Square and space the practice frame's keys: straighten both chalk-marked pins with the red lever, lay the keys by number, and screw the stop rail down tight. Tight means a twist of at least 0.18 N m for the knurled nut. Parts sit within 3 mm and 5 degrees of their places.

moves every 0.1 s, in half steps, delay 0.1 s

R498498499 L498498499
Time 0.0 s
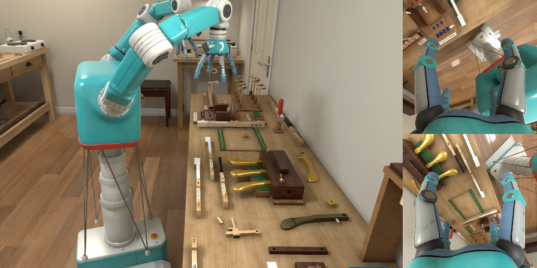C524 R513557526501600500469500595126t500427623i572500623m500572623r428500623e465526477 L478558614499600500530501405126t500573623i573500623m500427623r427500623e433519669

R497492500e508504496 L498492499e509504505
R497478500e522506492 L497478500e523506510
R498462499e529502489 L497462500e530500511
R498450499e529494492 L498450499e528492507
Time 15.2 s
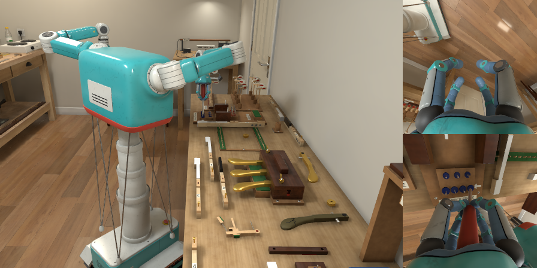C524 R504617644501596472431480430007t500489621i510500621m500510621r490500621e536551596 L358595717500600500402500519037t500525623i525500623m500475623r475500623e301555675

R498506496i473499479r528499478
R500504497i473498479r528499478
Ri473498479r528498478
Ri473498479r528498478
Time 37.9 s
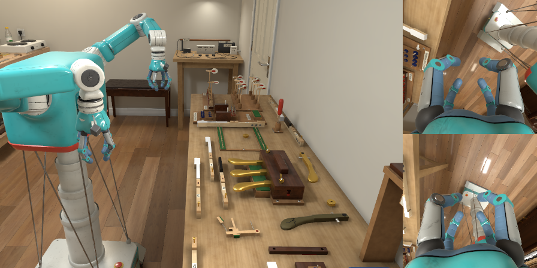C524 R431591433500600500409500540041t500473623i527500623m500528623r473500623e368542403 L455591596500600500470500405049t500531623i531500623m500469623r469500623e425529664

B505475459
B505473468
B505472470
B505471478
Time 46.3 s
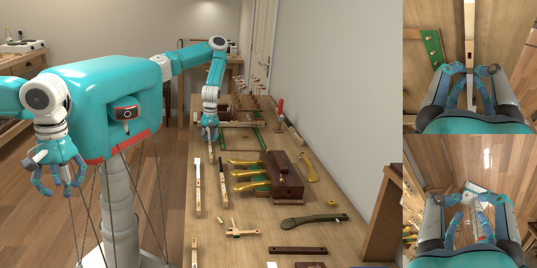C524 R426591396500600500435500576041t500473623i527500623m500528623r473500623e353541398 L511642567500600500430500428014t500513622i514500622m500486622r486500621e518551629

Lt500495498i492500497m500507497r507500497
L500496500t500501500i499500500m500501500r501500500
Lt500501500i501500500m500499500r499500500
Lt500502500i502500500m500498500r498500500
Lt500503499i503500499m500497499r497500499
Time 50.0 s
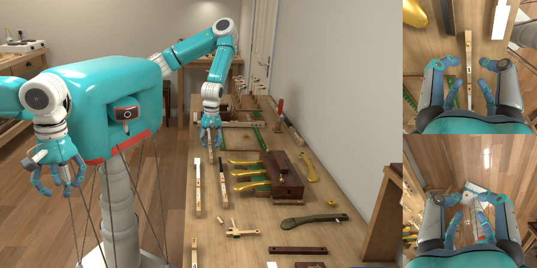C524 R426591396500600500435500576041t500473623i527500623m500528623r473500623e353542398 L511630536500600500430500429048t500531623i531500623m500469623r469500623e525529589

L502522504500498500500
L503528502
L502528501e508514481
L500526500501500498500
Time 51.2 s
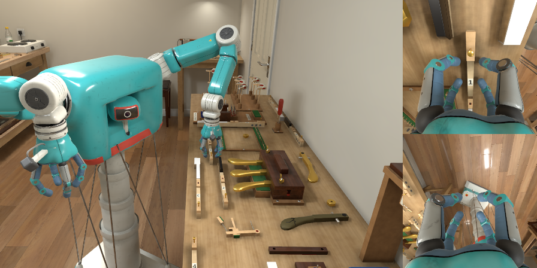C524 R426591396500600500435500576041t500473623i527500623m500528623r473500623e353542398 L512642536500600501430501428048t500531623i531500623m500469623r469500623e528535583

L499500502t500488500i487500500m500511501r511500501
Lt500487500i487500500m500512500r512500500
Lt500494500m500509500r512500500
Lt500494499i493500499m500507499r506500499
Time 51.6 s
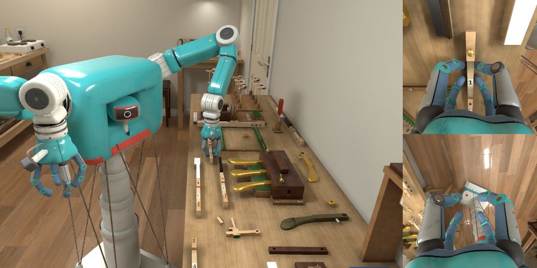C524 R426591396500600500435500576041t500473623i527500623m500528623r473500623e353542398 L512642536500600501430501428024t500518623i519500624m500481624r481500624e528535583

Lt500498499i497500499m500504499r504500499
Lt500494497i492500496m500508496r507500496
L498494499t500489495i484500492m500515492r514500492
L498480499t500486493i479500488m500520489r520500489
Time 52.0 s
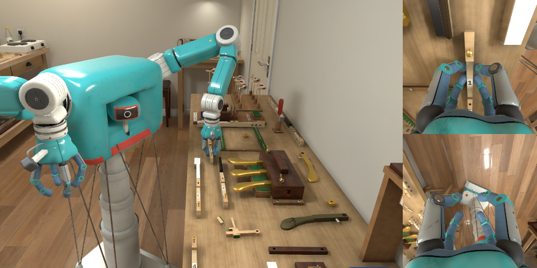C524 R426591396500600500435500576041t500473623i527500623m500528623r473500623e353542398 L512642536500600501430501428017t500515622i515500622m500485622r485500622e528535583

L499462502t500486492i480500488m500520488r519500489
L499442502t500487493m500518489r518500490
L501426506500498500500i481500489m500518490
L509410525500490500500m500517490r517500490e466452565
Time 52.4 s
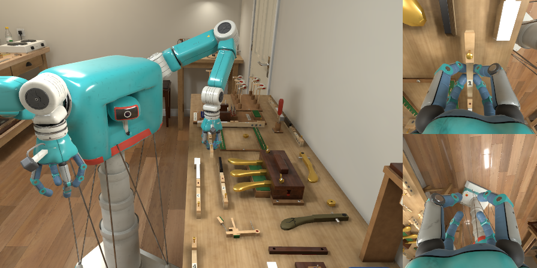C524 R426591396500600500435500576041t500473623i527500623m500528623r473500623e353542398 L512632536501600500430501428014t500513622i514500622m500486622r486500622e526531587

L518406548500482500500e458458595
L531426578500472500500t500488494i482500490r517500491e461496627
L542452602500464500500e460530644
L549474612500458500500e453552644
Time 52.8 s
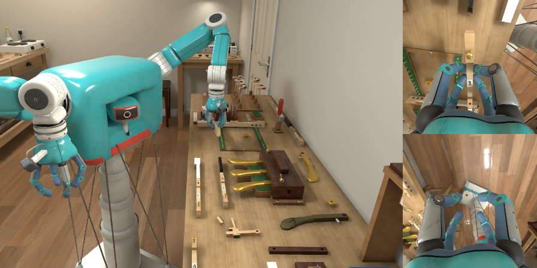C524 R425591396500600500435500576041t500473623i527500623m500528623r473500623e353542398 L517615549501600500443500418014t500513622i514500622m500486622r486500622e518524608

L551486616502456501500i483500490m500516491r516500491
L550490618502456501500
L550490618501456498500t500489494i484500491m500515492r515500492
L551490619501456498500r514500492
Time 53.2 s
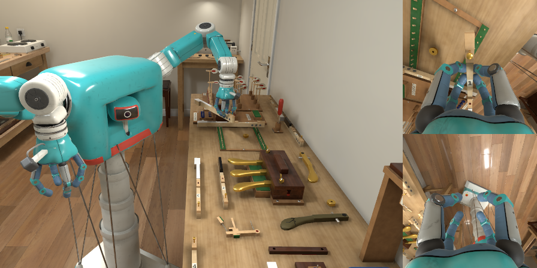C524 R426591396500600500435500576041t500473623i527500623m500528623r473500623e353542398 L529612575500600500473500404014t500513622i514500622m500486622r486500622e505536637

L552490618502456501500t500490494m500514492
L551490616502456501500i485500492
L551490616501456498500
L551490616501456498500
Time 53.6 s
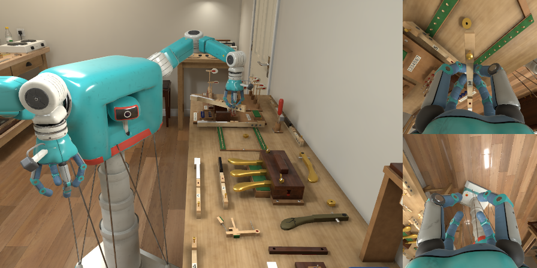C524 R426591396500600500435500576041t500473623i527500623m500528623r473500623e353542398 L542610604500600500511500401014t500514622i514500622m500486622r486500622e488548653

L549490615502456501500t500489494i483500491m500516491r515500492
L549490615502458501500
L551488616500458500500t500488494i483500490r516500491e499504502
L551490616500456500500e508500496
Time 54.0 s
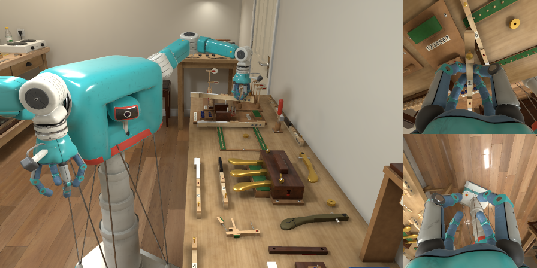C524 R426591396500600500435500576041t500473623i527500623m500528623r473500623e353542398 L552609626499600500539500408014t500514622i514500622m500486622r486500622e485549655

L549492612501458498500e521490489
L543506603503462500500
L537522585501468498500
L525536558501478498500t500489494i484500491m500515492r515500492
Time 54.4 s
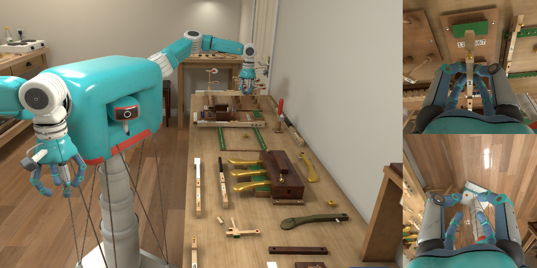C524 R425591396500600500435500576041t500473623i527500623m500528623r473500623e353542398 L562610650499600500566500424014t500513622i514500622m500486622r486500622e489547653

L514544531500488500500
L504538511
L500526503
L497512500
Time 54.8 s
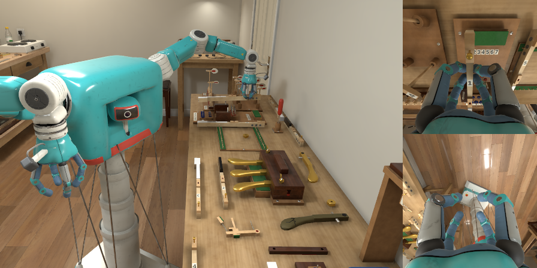C524 R426591396500600500435500576041t500473623i527500623m500528623r473500623e353542398 L565619656500600499571500430014t500514622i514500622m500486622r486500622e495546649

L497502500r514501492
hold
hold
hold
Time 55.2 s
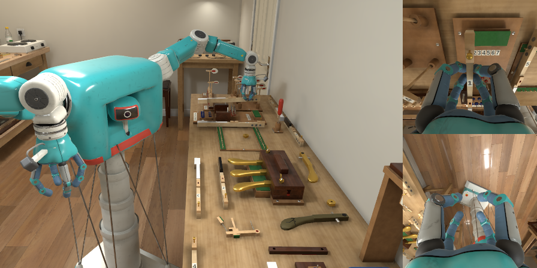C524 R425591396500600500435500576041t500473623i527500623m500528623r473500623e353542398 L565620656500600500571500430014t500514622i514500622m500486622r486500622e495546649

L500498500
L500498497
L500498497
hold
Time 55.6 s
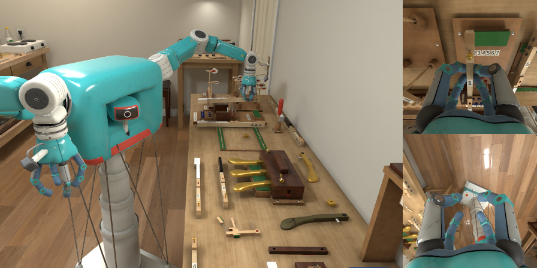C524 R425591396500600500435500576041t500473623i527500623m500528623r473500623e353542398 L565620656500600500571500430014t500514622i514500622m500486622r486500622e495546649

Li485501492m500514492r514501493
hold
L499498502502500501500
L499502502
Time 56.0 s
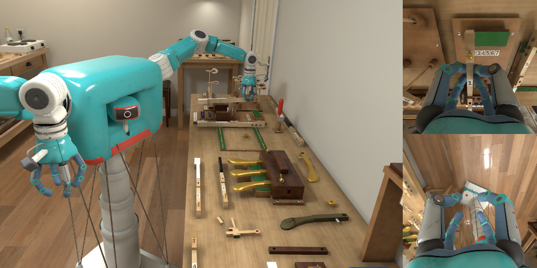C524 R425591396500600500435500576041t500473623i527500623m500528623r473500623e353542398 L565620656500600500571500430014t500514622i514500622m500486622r486500622e495546649

L497506500502500504500
L497508500
L497508500502500504500
L496508499502500504500
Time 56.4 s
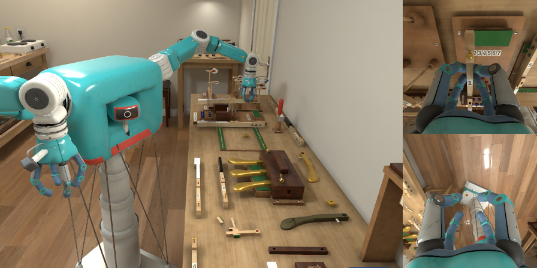C524 R425591396500600500435500576041t500473623i527500623m500528623r473500623e353542398 L564622656497600501571503430014t500514622i514500622m500486622r486500622e497546648

L497508500
L498508499
L498508499
L499508502
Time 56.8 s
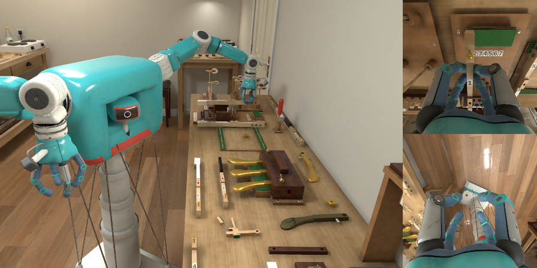C524 R425591396500600500435500576041t500473623i527500623m500528623r473500623e353542398 L564625656496600502571504430014t500514622i514500622m500486622r486500622e498546647

L499508502
L499508502
L500508500
L500508500
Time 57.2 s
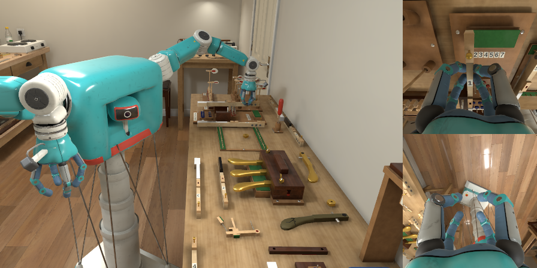C524 R425591396500600500435500576041t500473623i527500623m500528623r473500623e353542398 L564627656496600502571504430014t500513622i514500622m500486622r486500622e499546647

L499508502
L499508502e502506501
L500508500e500508503
L499508502i485501492m500513493r514501492
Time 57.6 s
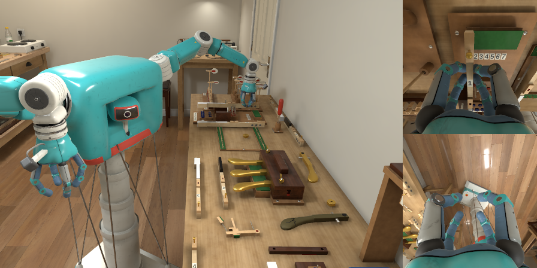C524 R425591396500600500435500576041t500473623i527500623m500528623r473500623e353542398 L564630656496600502571504430014t500513622i514500622m500486622r486500622e500548647

L500508500
L498508499
L499508502
L499506502
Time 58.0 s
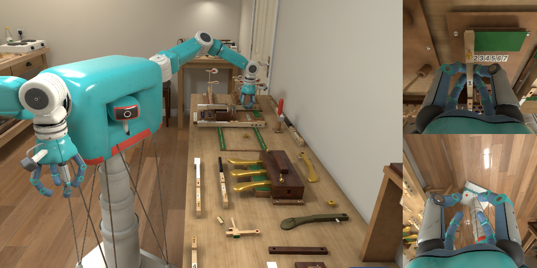C524 R425591396500600500435500576041t500473623i527500623m500528623r473500623e353541398 L564632656496600502571504430014t500513622i514500622m500486622r486500622e500548646

hold
hold
hold
hold
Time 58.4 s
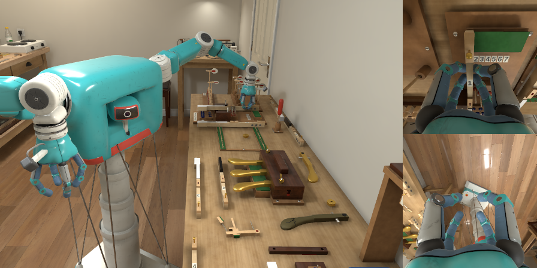C524 R425591396500600500435500576041t500473623i527500623m500528623r473500623e353541398 L564633656496600501571504430014t500513622i514500622m500486622r486500622e501548646

hold
hold
L498496503
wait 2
L499500502t500491495i488501494m500510495r511501494
Lt500497498i496500498m500504498r504500498
Lt500501500i501500500m500499500r499500500
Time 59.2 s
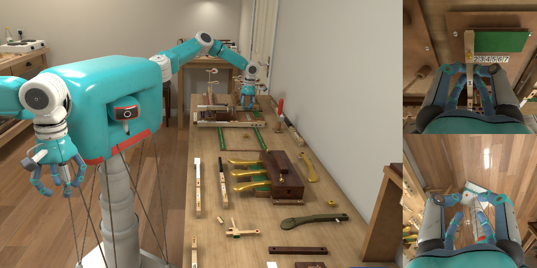C524 R425591396500600500435500576041t500473623i527500623m500528623r473500623e353541398 L564633656496600501571504430014t500514622i514500622m500486622r486500622e501548646

Lt500502500i502500500m500498500r498500500
Lt500503500i503500500m500497500r497500500
L499496502t500504500i504500500m500496500r496500500
L499482502t500508500i508500500m500492500r492500500
L500462500t500507501r492500501
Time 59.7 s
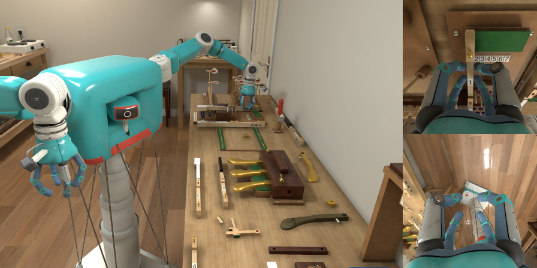C524 R426591396500600500435500576041t500473623i527500623m500528623r473500623e353541398 L564632656496600502571504430026t500520622i520500622m500481622r480500622e500548647

L498442496i505500501m500495501r495500501
L494430485500504500500
L486426456500510500500
L481430424500518500500
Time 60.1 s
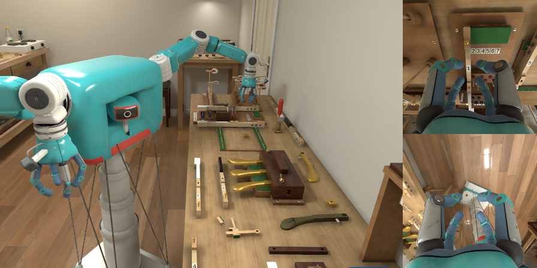C524 R425591397500600500435500576041t500473623i527500623m500528623r473500623e353541398 L563618651496600502569504427036t500525623i524500623m500476623r475500623e494546650

L478452399500524500500
L474478385498528499500
L471492378498530499500
L471496375500530500500
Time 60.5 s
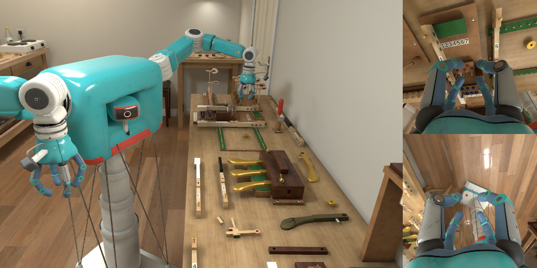C524 R426591396500600500435500576041t500473623i527500623m500528623r473500623e353541398 L558611630498600502555503416036t500525623i525500623m500476623r475500623e491545651

L471498375500530500500
L471498375497528500500
L470498377497528500500
L470498377500530500500e549488460
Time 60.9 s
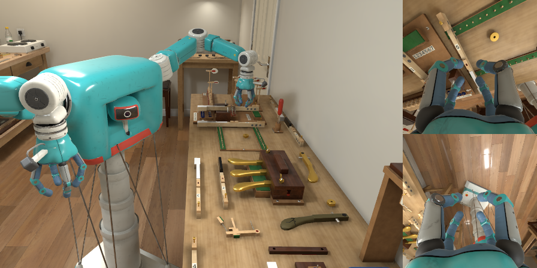C524 R425591396500600500435500576041t500473623i527500623m500528623r473500623e353541398 L551611603498600502535503406036t500525623i525500623m500476623r475500623e496544648

L471498375500530500500
L471496375497530500500
L470498377497530500500
L471498378498528499500
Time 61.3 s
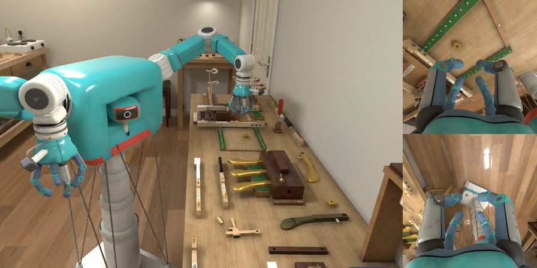C524 R425591396500600500435500576041t500473623i527500623m500528623r473500623e353542398 L545611575499600502512502401036t500525623i525500623m500476623r475500623e508541637

L473498376498528499500e559484412
L471498375497530500500e554484402
L470496377497530500500
L469496378500530500500
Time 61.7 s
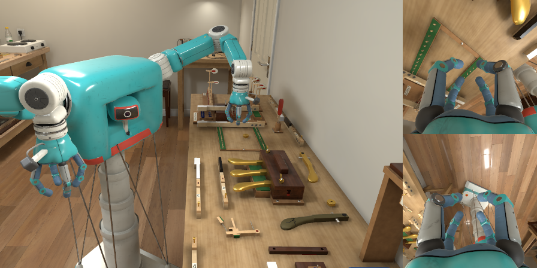C524 R426591396500600500435500576041t500473623i527500623m500528623r473500623e353541398 L538611547500600502489502401036t500525623i525500623m500476623r475500623e521538618

L471496378500530500500
L473498376497530500500e524502386
L470498377497528500500e513502383
L470496377498528499500e505506381
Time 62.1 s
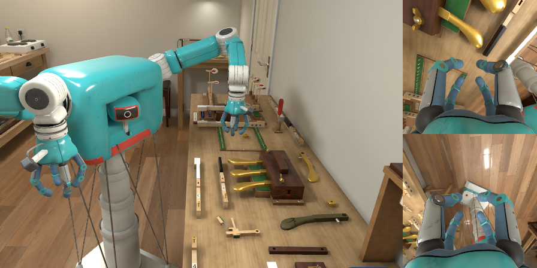C524 R426591396500600500435500576041t500473623i527500623m500528623r473500623e353542398 L531611517500600501464501407036t500525623i525500623m500476623r475500623e529538586

L470496377498530499500e496512382
L471498378498530499500e486516385
L471498378498530499500
L470500380497530500500
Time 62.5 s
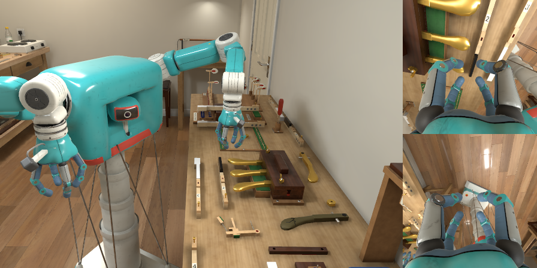C524 R426591396500600500435500576041t500473623i527500623m500528623r473500623e353542398 L526611492501600501446501416036t500525623i525500623m500476623r475500623e528540566

L473512392499526502500
L477526410500522500500
L484538439498514499500
L492544468498508499500
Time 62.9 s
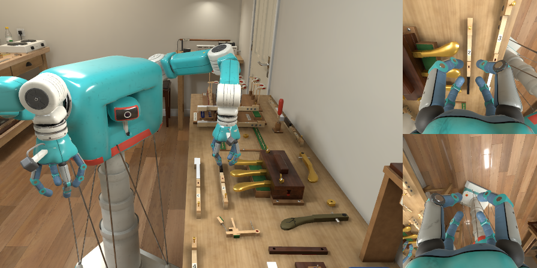C524 R425591396500600500435500576041t500473623i527500623m500528623r473500623e353542398 L520617469500600501431500428036t500525623i525500623m500476623r475500623e519549540

L499538489
L500526497
L498514499
hold
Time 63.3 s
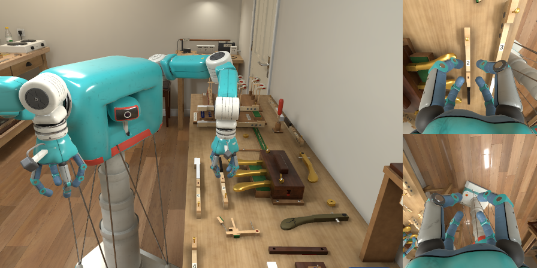C524 R426591396500600500435500576041t500473623i527500623m500528623r473500623e353542398 L519624467500600500430500429036t500525623i525500623m500476623r475500623e518554538

hold
hold
L499498502i501500500m500499500
L500504503
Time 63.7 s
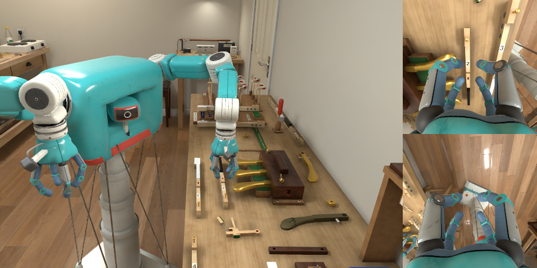C524 R426591396500600500435500576041t500473623i527500623m500528623r473500623e353542398 L519624467500600500430500429036t500525623i525500623m500476623r475500623e518554538

L502508501
L500508500
L500508500
L500510500
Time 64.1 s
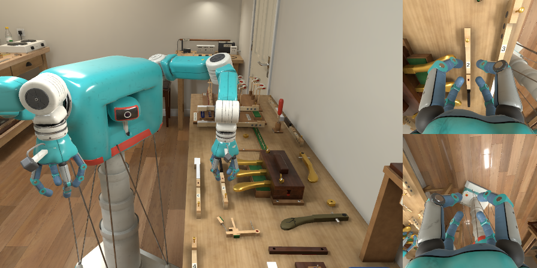C524 R426591396500600500435500576041t500473623i527500623m500528623r473500623e353542398 L520626467500600500430500429037t500525623i525500623m500475623r475500623e518555538

L500510500
L500508500
L502508501
L502508501497500500500
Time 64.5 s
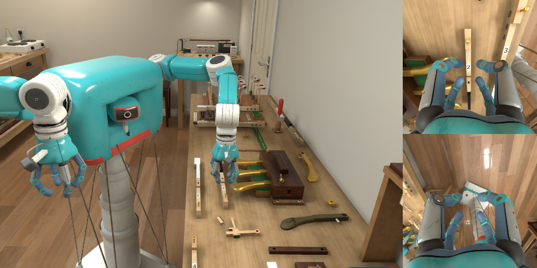C524 R426591396500600500435500576041t500473623i527500623m500528623r473500623e353542398 L520629467500600500430500429037t500525623i525500623m500475623r475500623e518556538

L500508500
L500508500
L500508500
L500508500
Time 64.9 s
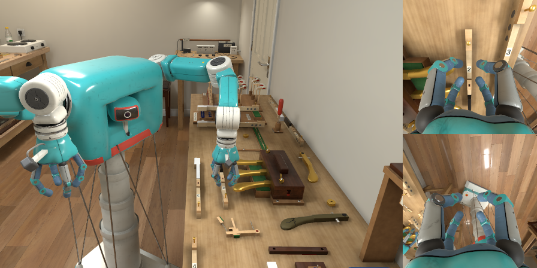C524 R426591396500600500435500576041t500473623i527500623m500528623r473500623e353542398 L520631467500600499430499429037t500525623i525500623m500475623r475500623e519558538

L500508500
L502508501
L502508501
L500508500
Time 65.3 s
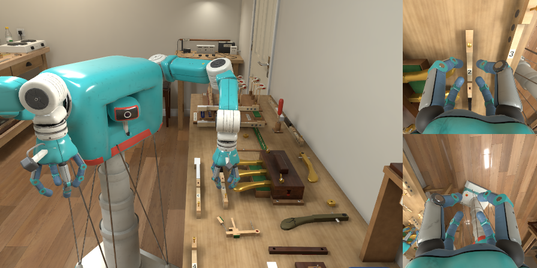C524 R426591396500600500435500576041t500473623i527500623m500528623r473500623e353542398 L521634467500600499430499429037t500525623i525500623m500475623r475500623e519560537

L499508502
L499510502
L499510502
L500508500
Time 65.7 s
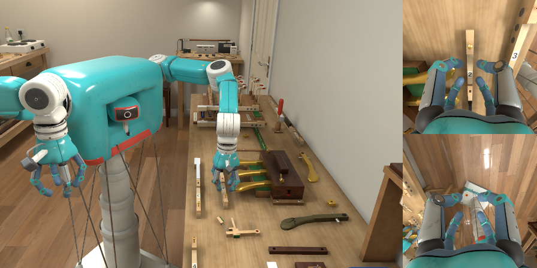C524 R426591396500600500435500576041t500473623i527500623m500528623r473500623e353542398 L521636467500600499430499429037t500525623i525500623m500475623r475500623e518561537

L500508500
L497508500
L497508500
L499508502
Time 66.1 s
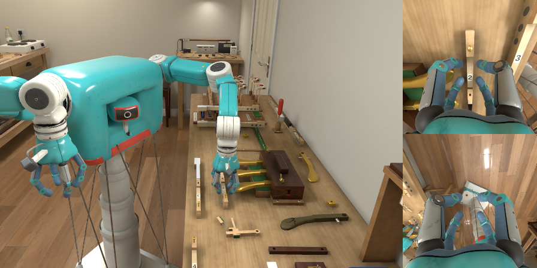C524 R426591396500600500435500576041t500473623i527500623m500528623r473500623e353542398 L521639467500600499430499429037t500525623i525500623m500475623r475500623e518563537

L500508500
L500508500
L499508502
hold
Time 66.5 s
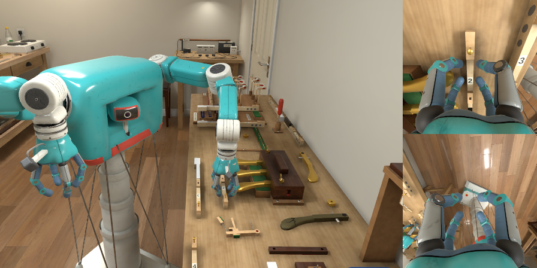C524 R426591396500600500435500576041t500473623i527500623m500528623r473500623e353542398 L521641467500600499430499429037t500525623i525500623m500475623r475500623e518564536

hold
hold
Lt500493500i493500500m500507500r507500500
L500498500t500494500i494500500m500506500r505500500
Lt500492497i489500496m500511496r511500496
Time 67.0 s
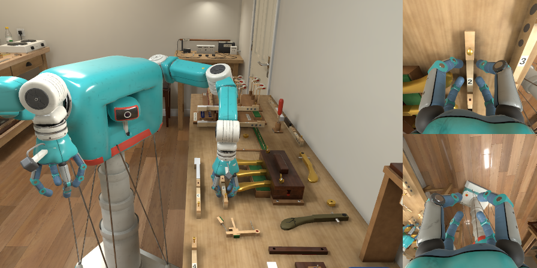C524 R426591396500600500435500576041t500473623i527500623m500528623r473500623e353542398 L521641467500600499430499429031t500521623i523500624m500477623r478500623e518565536

Lt500497500i496500500m500503500r503500500
Lt500496501i496500501m500504501r504500501
Lt500501500i500500501m500500501r500500501
L499498502t500492495i486500493m500513493r514500493
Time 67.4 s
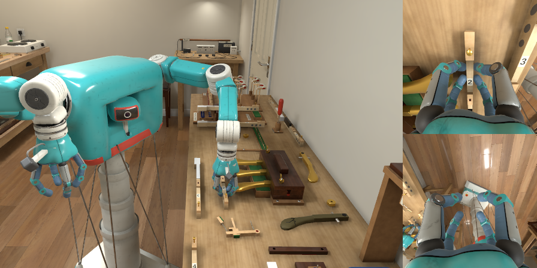C524 R426591396500600500435500576041t500473623i527500623m500528623r473500623e353542398 L521642467500600499430499429020t500517624i517500624m500483623r483500623e518565536

L499496502t500484489i476500483m500524484r524500484
L499480502t500484490i476500484r524500484
L499460502t500484491i476500484m500523485r524500484
L499440502t500483489i474500481m500526482r526500481
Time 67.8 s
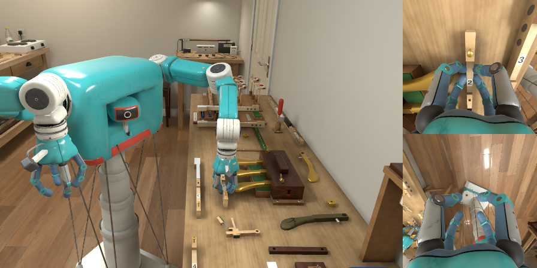C524 R426591396500600500435500576041t500473623i527500623m500528623r473500623e353542398 L521638467500600499430499429015t500514621i514500621m500486621r485500622e518562537

L499422504t500482489m500526481r527500480
L503408525
L509406553i473500480e524430557
L517426588e534436586
